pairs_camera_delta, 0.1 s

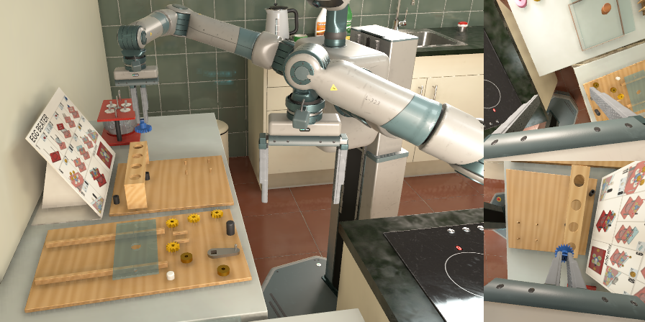R -320 -136 1493, 2 89 46, -99 7 -9, 13. L 115 68 918, 1 89 46, -100 -1 5, 128. Base. Camera 743, -1 -89 -46

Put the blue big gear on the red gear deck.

R: position x=-32 y=-37 z=+49 rotation rx=+0.5 ry=-0.4 rz=-0.1 grip=-13 | L: position x=+0 y=+0 z=+0 | base forward=+0 left=+0 turn_left=+0.0
